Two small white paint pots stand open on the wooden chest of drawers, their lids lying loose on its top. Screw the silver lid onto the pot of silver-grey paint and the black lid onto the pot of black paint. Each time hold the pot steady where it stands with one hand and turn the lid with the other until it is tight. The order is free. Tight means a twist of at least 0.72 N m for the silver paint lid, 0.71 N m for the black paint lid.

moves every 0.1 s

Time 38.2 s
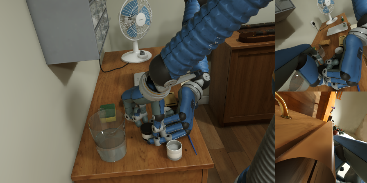C530 R500641417406528480520500402023t526541697i527610699m511571602r481568591e569546543 L498630417500600500555500417059t526468698i542384699m511383699r481434598e581488348

hold
Lt501492500i500506500m500507500r501501508
L501499501t501487500i500511500m500512500
L501500501t501488500i500511500m500512500
Lt500499499i500502500m500501499
L502501501500503500500t501491498i499501499m500503498r500500499
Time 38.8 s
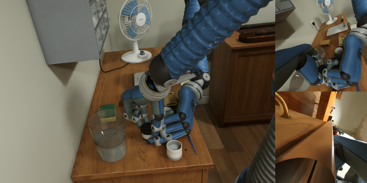C530 R500641417406528480520500402023t526542697i527610699m511571602r481568591e569546543 L498630417500600500555500417049t526465699i543391700m511389701r482435606e581488348

L502501501500510500500t502481495i498505498m500507496r500500495
L501500500500516500500t502473494i498510497m499512496
L501499501500518500500r500500495
L501499500500516500500r500500495
L501499501500515500500
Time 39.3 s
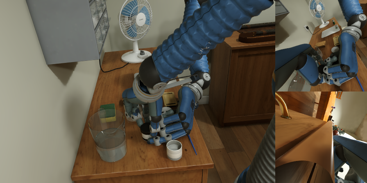C530 R499641417406528481520500402023t527542697i527610699m511571602r481568591e569546542 L497630417500600500540500408048t529463698i541390699m510389699r482435599e580493347

L501499501500514500500t498476495r500499496
L501499501500515500500r500499496
L501499501500515500500
L501499501500515500500t496476494r499499496
L502499501500514500500
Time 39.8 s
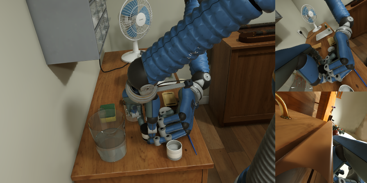C530 R499641417406528482519500402022t527543697i527610700m511571602r481568591e569546542 L497630417500600500520500402048t530463698i541390699m510390699r481434593e578498348

Rt501519496m500501499r500501499 L502499501500515500500m501510497r500498497
L502499501500514500500
L501499502500511500500
L501499502500509500500t494476494r500499499
L501499502500507500500
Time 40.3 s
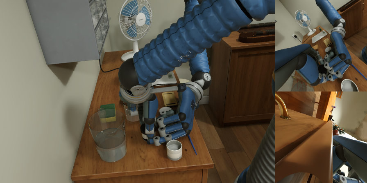C530 R499641417406528482519500402023t527543697i527611700m511572601r481569590e569546542 L497630416500600500506500400048t530463698i541389699m510390699r482432590e576502350

L502499502500507500500
L502499502500506500500
Rt500518496i503477494 L502499502500506500500t492476494
L502499501500506500500
L502499501500507500500
